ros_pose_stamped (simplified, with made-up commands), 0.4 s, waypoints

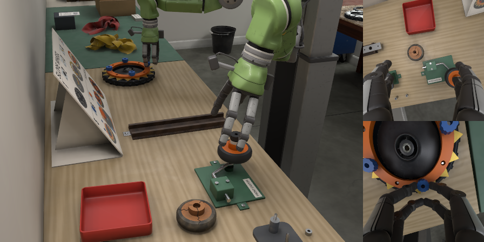R 376 -305 877, -1 0 -100, -38 -93 0, 19, tips 19 -18 146, 18 17 146, -18 5 142, -18 -5 142. L 399 528 1030, 32 -1 -95, -26 -96 -8, 126, tips 18 74 147, 18 -74 147, -18 -74 147, -18 74 147. Base. Camera 706 1192 1438, -26 -84 -48, -96 29 1
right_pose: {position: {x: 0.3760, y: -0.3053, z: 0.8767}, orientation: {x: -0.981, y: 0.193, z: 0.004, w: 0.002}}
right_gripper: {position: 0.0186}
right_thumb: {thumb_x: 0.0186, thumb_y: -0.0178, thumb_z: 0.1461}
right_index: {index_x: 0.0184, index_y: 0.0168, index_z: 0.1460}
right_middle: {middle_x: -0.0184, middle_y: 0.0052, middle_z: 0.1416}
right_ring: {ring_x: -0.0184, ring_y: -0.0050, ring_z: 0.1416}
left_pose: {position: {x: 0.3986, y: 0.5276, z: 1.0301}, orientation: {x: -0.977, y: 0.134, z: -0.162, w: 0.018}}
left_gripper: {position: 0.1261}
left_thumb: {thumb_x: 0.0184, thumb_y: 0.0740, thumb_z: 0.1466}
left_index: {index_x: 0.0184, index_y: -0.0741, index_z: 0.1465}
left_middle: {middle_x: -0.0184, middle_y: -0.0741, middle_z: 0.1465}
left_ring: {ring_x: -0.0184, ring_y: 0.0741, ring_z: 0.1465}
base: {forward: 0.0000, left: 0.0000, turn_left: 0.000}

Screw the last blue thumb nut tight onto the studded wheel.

right_pose: {position: {x: 0.3876, y: -0.2958, z: 0.8769}, orientation: {x: -0.809, y: 0.588, z: 0.004, w: 0.000}}
right_gripper: {position: 0.0041}
right_thumb: {thumb_x: 0.0185, thumb_y: 0.0008, thumb_z: 0.1385}
right_index: {index_x: 0.0184, index_y: -0.0096, index_z: 0.1336}
right_middle: {middle_x: -0.0184, middle_y: -0.0078, middle_z: 0.1352}
right_ring: {ring_x: -0.0184, ring_y: 0.0080, ring_z: 0.1352}
left_pose: {position: {x: 0.3989, y: 0.5275, z: 1.0300}, orientation: {x: -0.977, y: 0.134, z: -0.162, w: 0.019}}
base: {forward: -0.0002, left: -0.0002, turn_left: 0.000}
